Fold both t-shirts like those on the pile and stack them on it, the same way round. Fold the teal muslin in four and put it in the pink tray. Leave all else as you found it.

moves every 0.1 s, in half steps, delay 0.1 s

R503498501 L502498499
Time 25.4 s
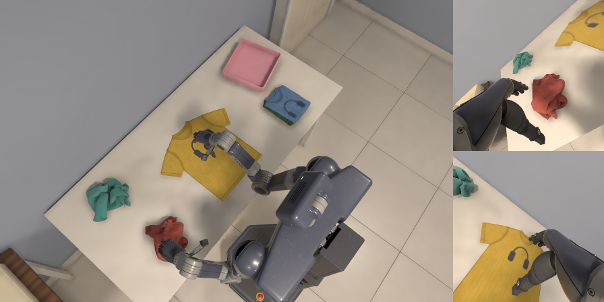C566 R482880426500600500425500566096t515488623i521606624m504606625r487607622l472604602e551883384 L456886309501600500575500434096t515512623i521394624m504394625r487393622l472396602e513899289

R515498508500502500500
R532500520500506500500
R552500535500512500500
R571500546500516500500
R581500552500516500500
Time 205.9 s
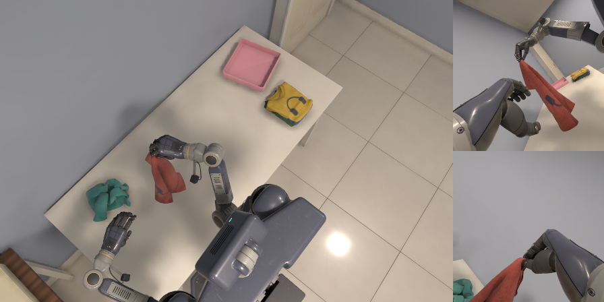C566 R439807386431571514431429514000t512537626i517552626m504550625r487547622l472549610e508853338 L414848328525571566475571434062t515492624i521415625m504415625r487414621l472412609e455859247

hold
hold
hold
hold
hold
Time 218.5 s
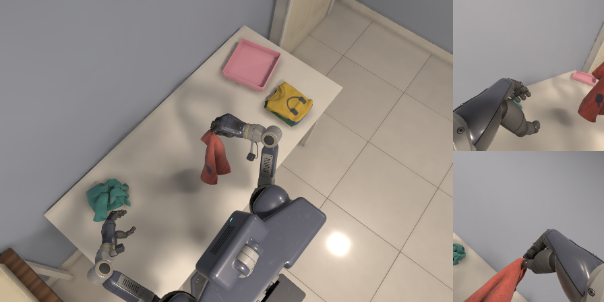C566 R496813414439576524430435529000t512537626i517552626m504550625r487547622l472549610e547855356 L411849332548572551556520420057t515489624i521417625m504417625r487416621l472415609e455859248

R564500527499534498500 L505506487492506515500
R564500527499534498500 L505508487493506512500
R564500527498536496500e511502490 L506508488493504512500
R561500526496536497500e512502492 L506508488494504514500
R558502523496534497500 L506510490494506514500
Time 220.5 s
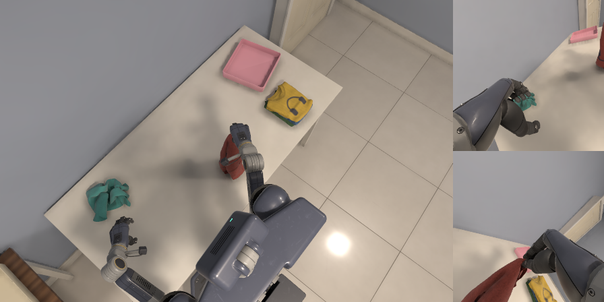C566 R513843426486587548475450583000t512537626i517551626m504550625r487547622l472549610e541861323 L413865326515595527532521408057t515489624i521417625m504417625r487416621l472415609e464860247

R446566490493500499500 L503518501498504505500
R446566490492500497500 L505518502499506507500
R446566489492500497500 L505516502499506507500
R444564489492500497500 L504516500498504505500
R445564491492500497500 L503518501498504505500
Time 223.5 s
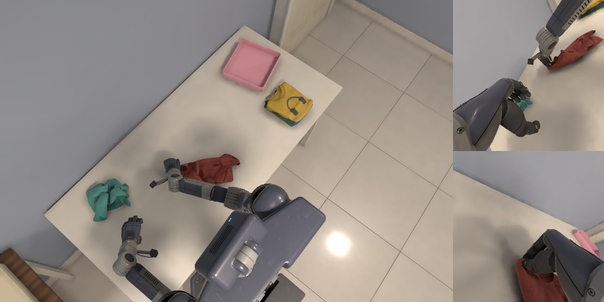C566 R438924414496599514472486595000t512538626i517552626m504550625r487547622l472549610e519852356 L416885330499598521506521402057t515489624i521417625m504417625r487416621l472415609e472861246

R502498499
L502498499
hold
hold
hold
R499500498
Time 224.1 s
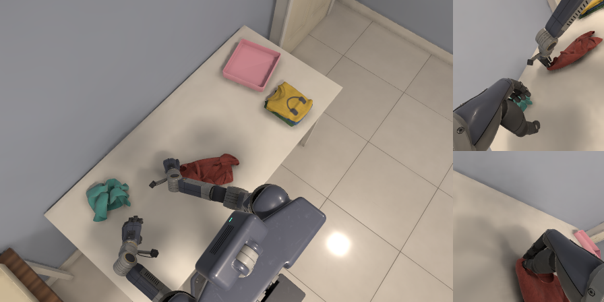C566 R437924415496599514471486595000t512538626i517552626m504550625r487547622l472549610e518851356 L416885330498598521506521402057t515489624i521417625m504417625r487416621l472415609e472861246

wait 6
R502498499
Rt505526490
R502500499t504516494i503493498m500502499r500506501l499505500
R502502499t503498498i503507500m500514500r500513501l498516501
R499502498t502484499i503519500m500520501r499522500l500521500
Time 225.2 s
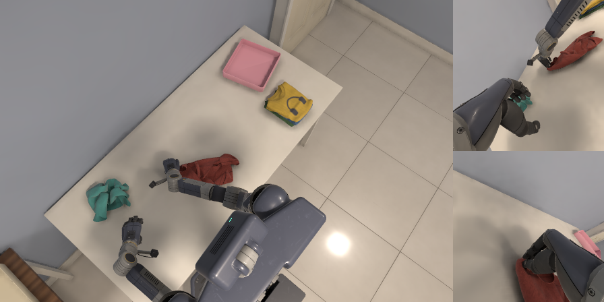C566 R437925415496599514472486595000t513538626i519552626m504552625r487551622l472552610e517851356 L416885330498598521506521402057t515489624i521417625m504417625r487416621l472415609e472861246

R499502498t502481499i502519500m500515500r501515500
R499502498i501516499m500510500r501508499
R499502498t500495500i500506500r501506499l501506499
R500502500
R502502499
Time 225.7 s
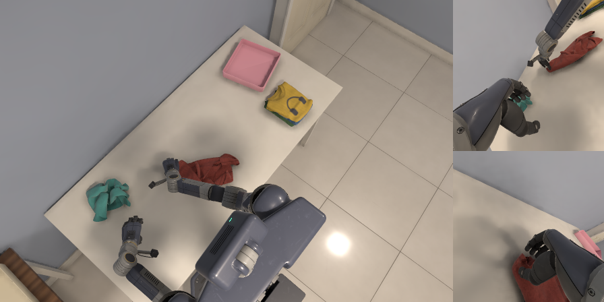C566 R437926415496599514471486595037t515520624i521573626m504572625r488571621l472573609e516851356 L416885330498598521506521402057t515489624i521417625m504417625r487416621l472415609e472861246

hold
hold
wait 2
R499478498500496500500 L495502498499494498500
R497458499500492500500 L488504497497486495500
R497444499500488500500e525506506 L486504498497478493500
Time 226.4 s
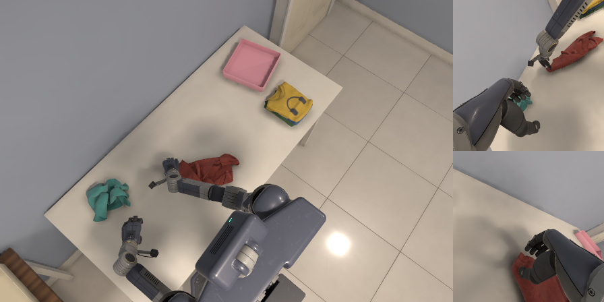C566 R436924414496599514470486594037t515521625i521573626m504572625r488573621l472575609e517851356 L415885330499598520508520402057t515489624i521417625m504417625r487416621l472415609e472861246

R498440496500484500500 L484504499497476493500
R499442494498476501500 L484506499499482494500
R501448488496470502500 L484506499498490496500
R506448484497468504500 L484506499499494498500
R510450480497466504500 L485504501500494500500
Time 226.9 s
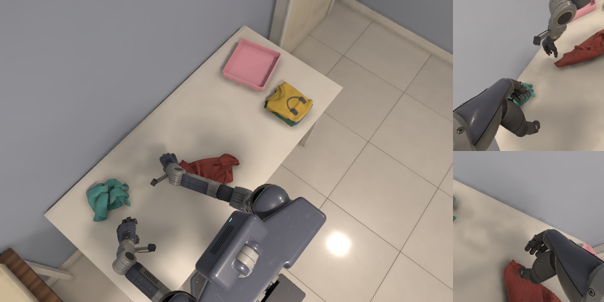C566 R435909413493599511453487587037t515521625i521573626m504572625r488573621l472575609e525854356 L411887329501598518526517405057t515489624i521417625m504417625r487416621l472415609e470861246

R513454476496466502500 L487504500499492498500
R516456472498466501500 L488504499499492498500
R517460467499466503500 L488504499499494498500
R522464463497468504500 L488504499500494500500
R524468457496466502500 L489504501500494500500
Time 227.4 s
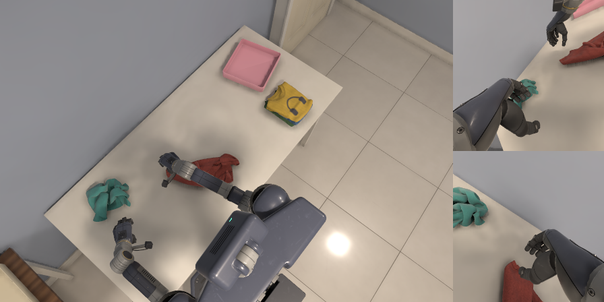C566 R438897406487599506428487568037t515521625i521573626m504572625r488573621l472575609e535857351 L407888330502599517532516407057t515489624i521417625m504417625r487416621l472415609e468861246

R527474454496466502500 L491504500499494498500
R531480449496466502500 L494502501499494498500
R533486449498468501500 L494502501499492498500
R526490458498474501500
R518496469498482501500 L500500500500496500500
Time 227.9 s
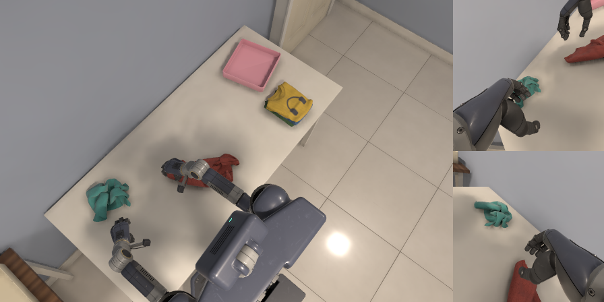C566 R446890393484599499411486543037t515521625i521573626m504572625r488573621l472575609e542859343 L404890330502599516538514409057t515489624i521417625m504417625r487416621l472415609e466860247

R512498483
R504500494
R502500499
hold
hold
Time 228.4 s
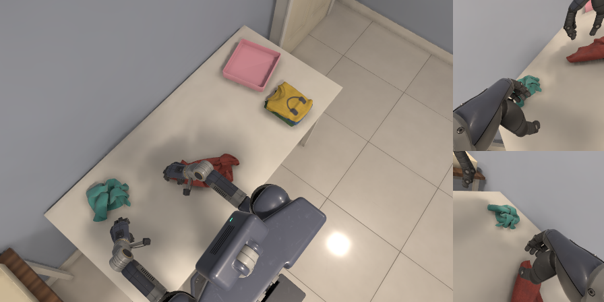C566 R448890389484599497408486536037t515521625i521573626m504572625r488573621l472575609e543860339 L404890331502599516540514409057t515489624i521417625m504417625r487416621l472415609e466860247

B500494500
B501484500
L504498503 B502472500
B503461500
B504452499
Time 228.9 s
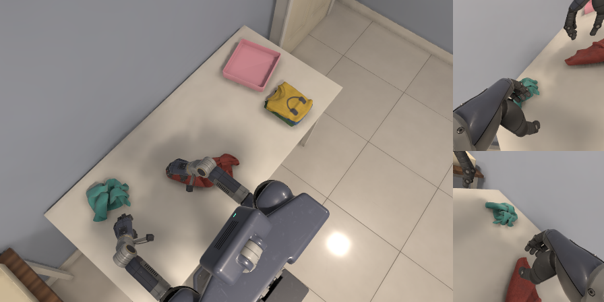C566 R452890395484599498408486536037t515521625i521573626m504572625r488573621l472575609e547860344 L408890337502599517540515409057t515489624i521417625m504417625r487416621l472415609e470860252

B504446499
B504442500
R500498496500498500500 B505439500
B505440499
B504443499
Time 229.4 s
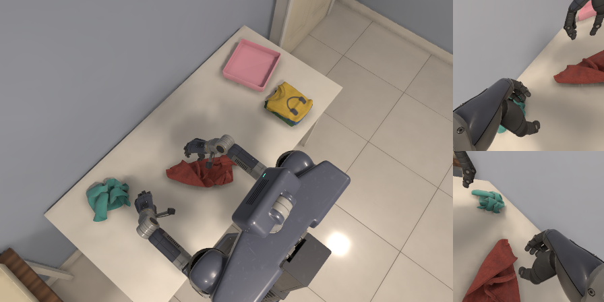C566 R472890421484599497408486536037t515521625i521573626m504572625r488573621l472575609e565860369 L427890363502599517540514409057t515489624i521417625m504417625r487416621l472415609e488860276

B504448500
B503454500
B502464500
B502475500
B501486500
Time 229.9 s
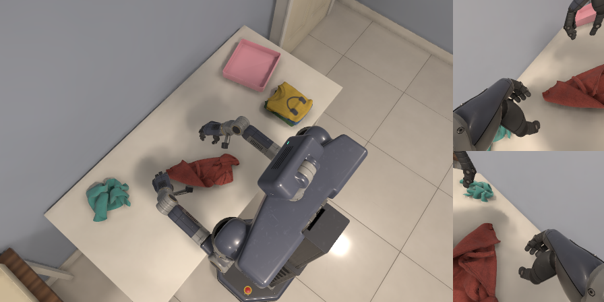C566 R488890442484599497408486536037t515521625i521573626m504572625r488573621l472575609e581860391 L443890384502599516539514409057t515489624i521417625m504417625r487416621l472415609e504860298

hold
hold
hold
hold
hold
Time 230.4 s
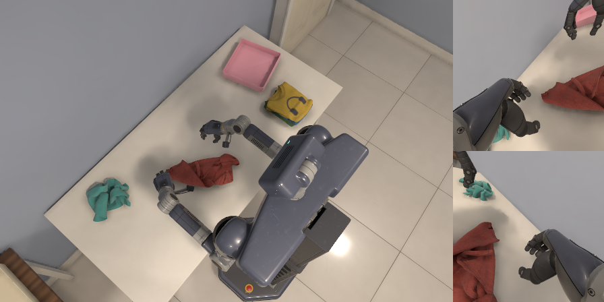C566 R488890442484599497408486536037t515521625i521573626m504572625r488573621l472575609e583860393 L443890384502599517540514409057t515489624i521417625m504417625r487416621l472415609e506860301

hold
hold
hold
hold
R501502497 L501502497
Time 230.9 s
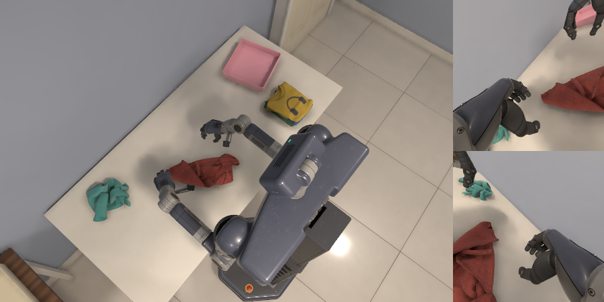C566 R488890443484599497408486536037t515521625i521573626m504572625r488573621l472575609e583860394 L444890385502599516539514409057t515489624i521417625m504417625r487416621l472415609e506860301

R502516499e499516503 L502514499e498516501
R502532499e499534503 L502532499e498534501
R502542499e499542503 L502544499e498542501
R502542499e501540502 L502544499e500540500
R502538499e501540502 L502538499e497540499
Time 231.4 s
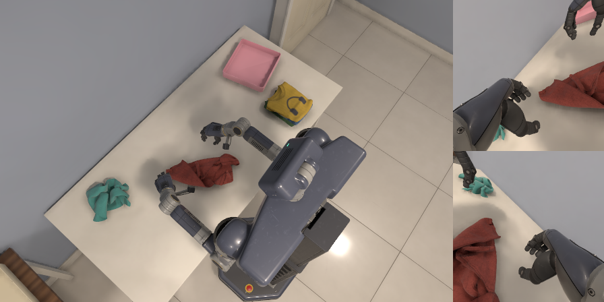C566 R488898443484599497408486536037t515521625i521573626m504572625r488573621l472575609e583866393 L444898385502599516540514409057t515489624i521417625m504417625r487416621l472415609e506866301

R501526497e499534503 L501526497e496534500
L501508497
hold
hold
hold
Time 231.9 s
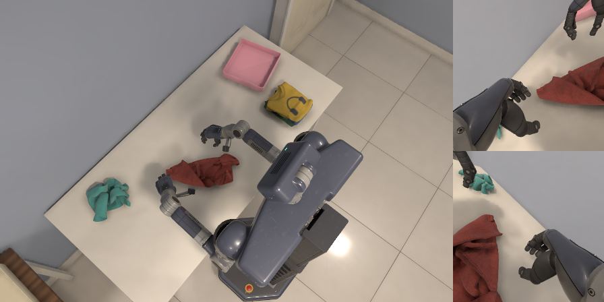C566 R488902443484599497408486536037t515521625i521573626m504572625r488573621l472575609e583872394 L444902385502599516540514409057t515489624i521417625m504417625r487416621l472415609e506873301

R503500501500496500500m500501500l500501500 L506500517498504501500t500498500i500502500m500501500r500502500l500501500
R505500502500494500500t500497500i500503500m500504500r500504500l500504500 L509502538496510502500t500495500i500505500m500504500r500505500l500505500
R507500505500490500500 L514504556495514503500i500505500r500505500
R507502505503486501500t500497500 L517506567495518503500t500495500i500505500m500504500r500505500l500504500
R507502505503484501500 L520510573495520503500t500499500i500500501m500500501l500502500
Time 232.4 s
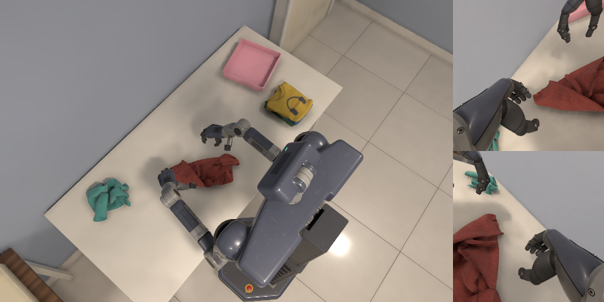C566 R489902444484599497406486530042t515519625i521576626m504576625r488576621l472578609e583872395 L446903394502599513532512406049t515485624i521422625m504420625r487421621l472420609e500872303

R507502505502484499500 L519514571495522503500t500495500i500502500m500501500
R507502505502482499500 L519520571493524503500t500499500i500501500m500503500
R507502505502482499500 L515526568493524503500t500495500i500504500m500502500
R509502505500480500500 L514532566491526504500t500501500i500501500m500502500
R509502505503478501500 L514540562491528504500
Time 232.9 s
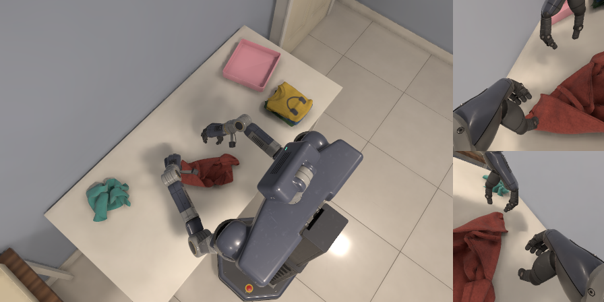C566 R491903446486599496402486513044t515518625i521576626m504576625r488577621l472579609e583871399 L451909414502600505510505401042t515481624i521425626m504423625r487423621l472421609e484866314

R509504505504476500500 L511548555490526503500i500499500
R508504503504474500500 L508556545492524502500
R509504500504474500500 L505562533494518501500
R508504498505476502500 L504566522494514501500
R507502497505482502500 L502554514495510503500
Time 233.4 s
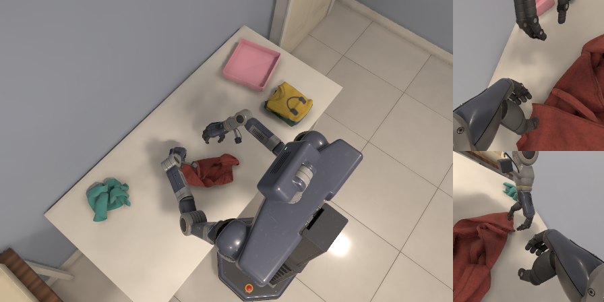C566 R493905447486599496402486489044t515518625i521576626m504576625r488577621l472579609e583869405 L453924427500600495488495401043t515483624i521424626m504424625r487423621l472421609e475856332

R505502497504488500500 L503538505
R503500496 L502518499500502500500
hold
hold
hold
L501500497t500496500i500505500m500504500r500504500l500504500
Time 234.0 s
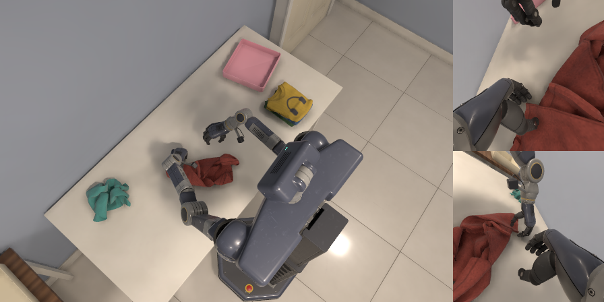C566 R494905447486599498403486482044t515518625i521576626m504576625r488577621l472579609e583869406 L453931429499600493484493402044t515483624i521424626m504424625r487423621l472421609e476852341

Lt500495500m500505500r500505500
L500500496i500506500m500505500r500505500l500505500
Lt500496500i500506500m500505500r500505500l500505500
Lt500496500i500506500m500505500r500505500l500505500
Li500506500m500505500r500505500l500505500
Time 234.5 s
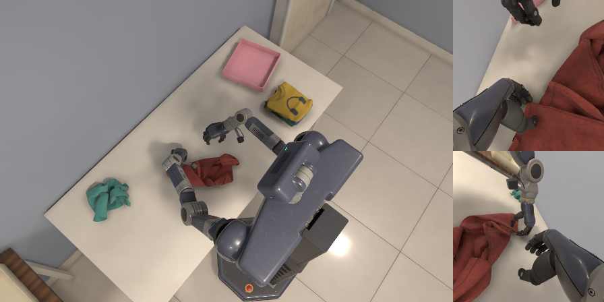C566 R494905447486599498403486482044t515518625i521576626m504576625r488577621l472579609e583869406 L453932428499600493484493402032t515479624i521432626m504431625r487430622l472428609e476852341

L503500496503500501500t500496500i500506500m500505500r500505500l500505500
L502500495t500495500i500506500m500505500r500505500l500505500
Lt500495500i500506500m500505500r500505500l500505500
Lt500495500i500506500m500505500r500505500l500506500
Lt500494500i500506500m500505500r500505500l500506500
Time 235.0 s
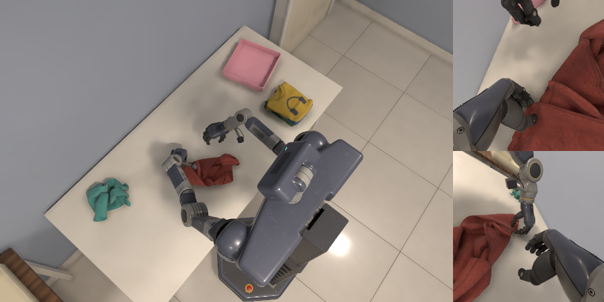C566 R493905447486599498403486482044t515518625i521576626m504576625r488577621l472579609e583869406 L453931428499600494484494401019t515474625i521442626m504439625r487438622l472436609e476852339

L500502496t500494500i500507500m500505500r500505500l501506500
Lt500493500i500507499m500505500r500505500l501506500
Lt500493500i500507498m500505500r500505500l500506500
L502502495502500499500t500493500m500505500r500505500l500506500
L502504495t500492499m500505500r500505500l500506500
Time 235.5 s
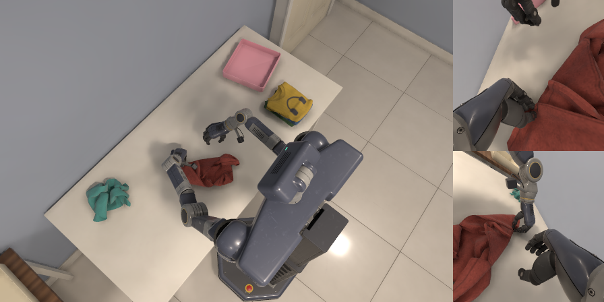C566 R494905447486599498403486482044t515518625i521576626m504576625r488577621l472579609e583869406 L453931428499600494484494401004t515468625i521452625m504446625r487446622l472446610e476852339

L502504495t500491499m500506500r500505500
L502504495t500494499i500499501m500501500r500505500
Lt501489497i500503499m500502499
Lt502484495i499508497m501503498
Lt502481494i499509497m501505498
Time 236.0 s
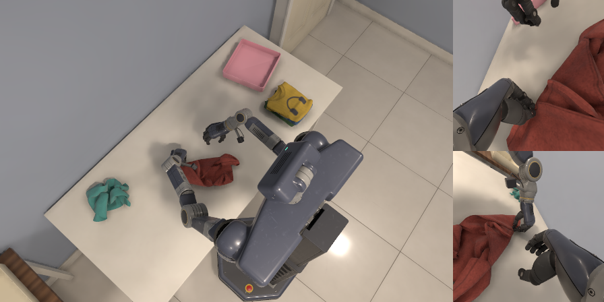C566 R494905447486599498403486482044t515518625i521576626m504576625r488577621l472579609e583869406 L453931428499600495484495401000t515464625i521451625m504450626r487453622l472451610e476853339

hold
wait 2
L502502495
L498490492504502500500
L494476487510504497500m500505497
L486460480516506497500t502483494i498510496
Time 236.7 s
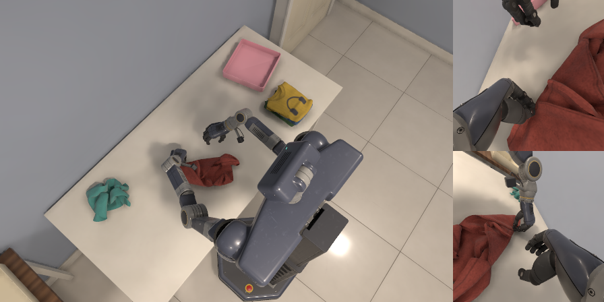C566 R493905447486599498403486482044t515518625i521576626m504576625r488577621l472579609e583869406 L453931427499600496483496402000t515461625i522451625m504450626r487453622l472451609e476854337

L481450474519508498500
L475452467516510497500
L472456465513510496500
L470462461513510496500
L468468458512512497500
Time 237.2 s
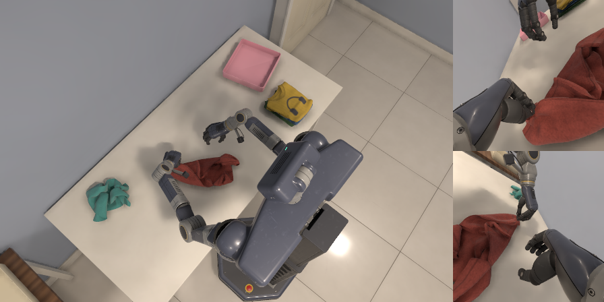C566 R494905447486599498403486482044t515518625i521576626m504576625r488577621l472579609e583869406 L447919421502599511476511404000t514459624i521453625m504450626r487453622l472451609e475859326

L466474457512512497500
L464482453513512496500e480494481
L464490449513514494500
L464492449513514494500
L467494449513512496500
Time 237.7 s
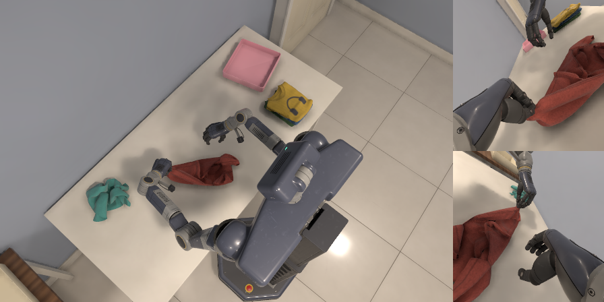C566 R493905447486599498403486482044t515518625i521576626m504576625r488577621l472579609e583869406 L437913409508597522465524409000t514459624i521452625m504450626r487453622l472451609e471859319

L468498449511510495500
L476498459509508496500
L484498472505506497500
L493500486502504499500
L500498496
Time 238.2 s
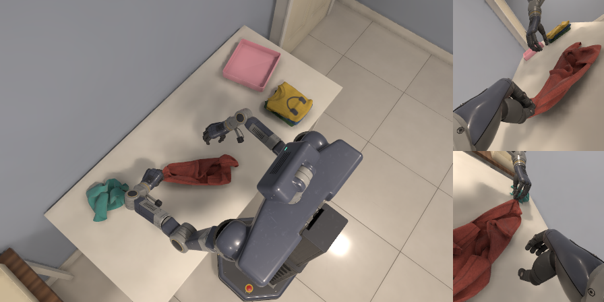C566 R493905447486599498403486482044t515518625i521576626m504576625r488577621l472579609e583869406 L429912398515594531459534415000t514459624i521452625m504450626r487453622l472451609e467856317

hold
hold
hold
hold
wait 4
R490498489
